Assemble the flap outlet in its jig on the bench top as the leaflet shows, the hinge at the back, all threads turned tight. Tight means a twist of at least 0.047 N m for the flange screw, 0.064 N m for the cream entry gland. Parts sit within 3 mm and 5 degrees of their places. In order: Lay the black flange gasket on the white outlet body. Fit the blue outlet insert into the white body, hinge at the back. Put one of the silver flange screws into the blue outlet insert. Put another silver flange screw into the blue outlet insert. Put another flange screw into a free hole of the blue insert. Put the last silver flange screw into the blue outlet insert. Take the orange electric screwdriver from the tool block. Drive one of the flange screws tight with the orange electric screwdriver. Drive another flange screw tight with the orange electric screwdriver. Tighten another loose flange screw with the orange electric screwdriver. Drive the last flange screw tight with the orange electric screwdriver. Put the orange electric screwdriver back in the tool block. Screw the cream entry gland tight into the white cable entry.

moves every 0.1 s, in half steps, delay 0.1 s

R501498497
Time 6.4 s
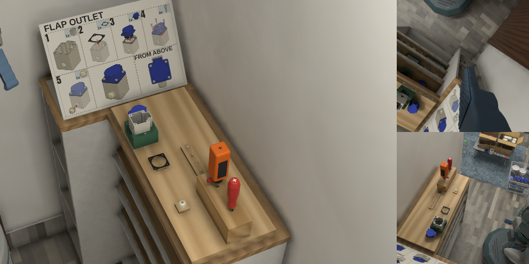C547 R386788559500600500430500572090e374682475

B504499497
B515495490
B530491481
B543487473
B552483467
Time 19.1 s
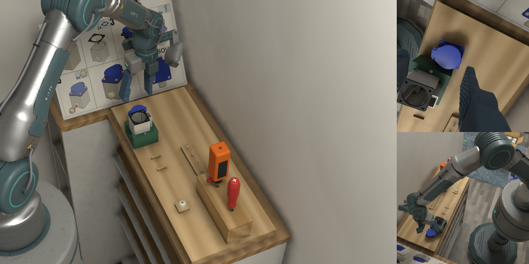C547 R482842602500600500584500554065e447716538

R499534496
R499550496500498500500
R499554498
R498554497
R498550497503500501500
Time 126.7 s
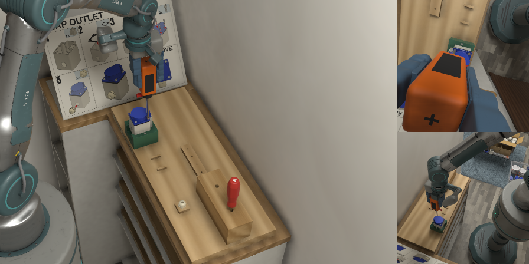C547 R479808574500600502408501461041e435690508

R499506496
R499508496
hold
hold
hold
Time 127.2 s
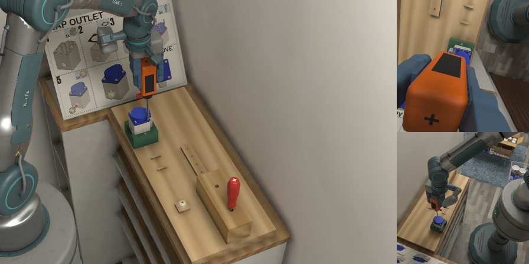C547 R479808574500600502408501462041e435690508

R499508498500502500500
hold
hold
hold
hold
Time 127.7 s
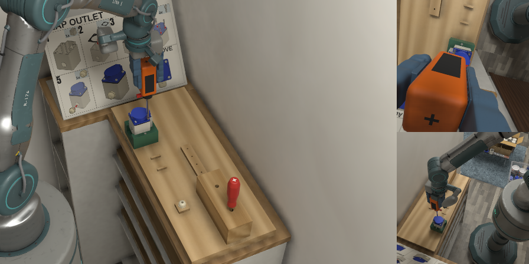C547 R479808574500600502408501461041e435690508

R499496498500500500500
hold
hold
hold
R499496496
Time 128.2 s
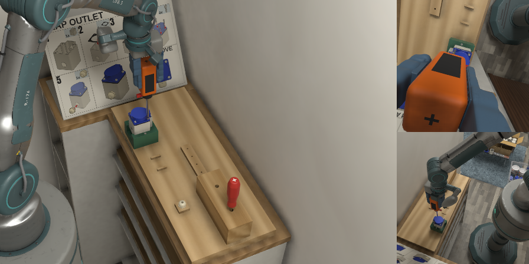C547 R479808575500600501408501460041e435690508

hold
R501496497502500499500
R499496496502494499500
R501494494502490499500
R501494494500488500500
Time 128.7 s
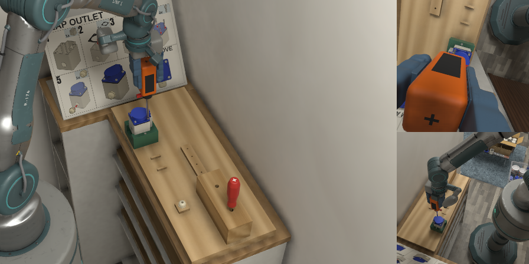C547 R479808574500600502409501458041e435690508

R502492496500490500500
R501492497500498500500
R499488498502504499500
R498486497502502499500
R499482496500496500500
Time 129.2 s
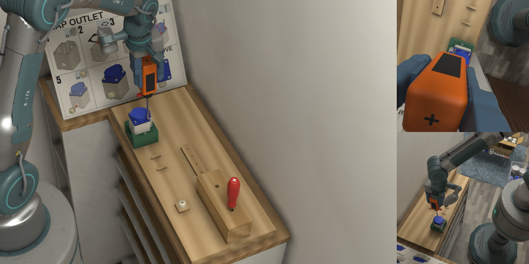C547 R479807574500600502411501455041e435690507

R503470491
R514466481
R534476456502502499500
R553494434
R565502421500502500500
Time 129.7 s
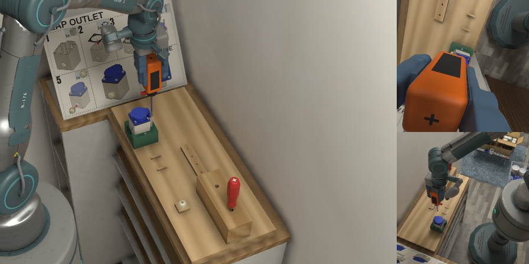C547 R484802569500600503411501454041e434688503

R569502419499502498500
R569502419499504498500
R566502418
R568502417499502498500
R568502417499502498500
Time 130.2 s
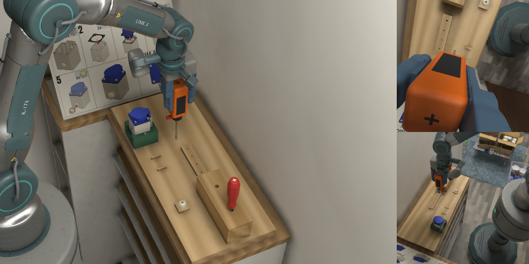C547 R502804548499600503410501456041e440687496

R569502419
R567502420499502498500
R567502420499504498500
R564504422
R554508433
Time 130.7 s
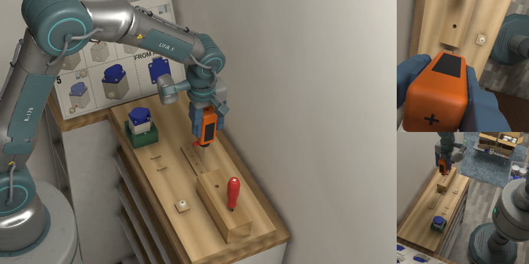C547 R520805527499600503409501458041e448689490

R542514451499502498500
R523522473
R508524490
R499514498
hold
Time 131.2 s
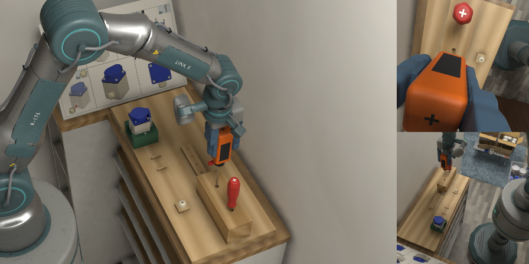C547 R528811518500600502409501459041e455692487

hold
hold
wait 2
R495496503
hold
hold
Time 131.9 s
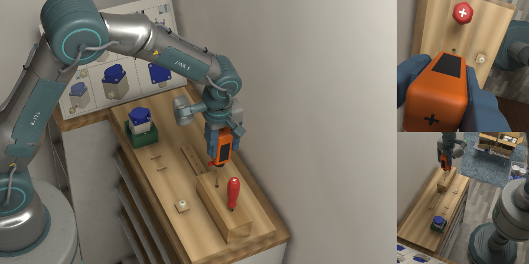C547 R528811518500600502409501459041e455692488

hold
R501504504
R503514508500498500500
R502522506
R498528501
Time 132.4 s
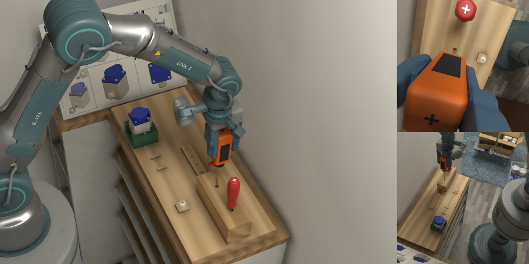C547 R528814519499600502409500458041e457693489

R497540499502500499500
R496552501
R496550501
R497538502
R497524499
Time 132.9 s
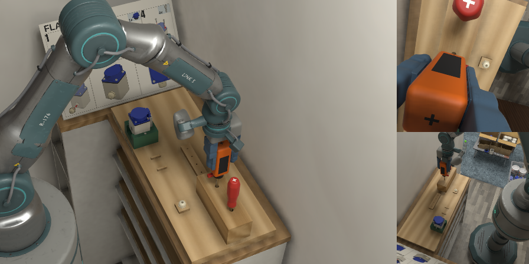C547 R528826519500600502409500458041e463697491

R497518499502500499517
hold
R496500501
hold
R497498499
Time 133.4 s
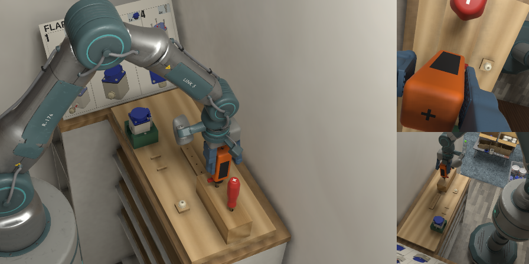C547 R528829519500600503409501458058e465698492

hold
hold
hold
R494484499
R493466497
R494440499
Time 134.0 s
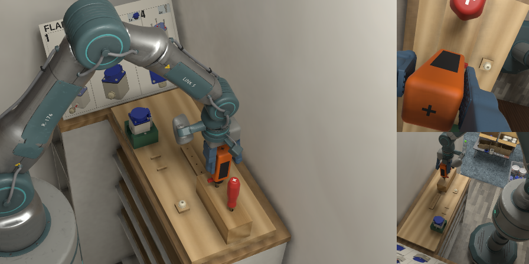C547 R528828519500600503409501458058e464698492

R497418499500500500470
R494404499
R481406493498502501500
R446438480498508501500
R413480466498514501500
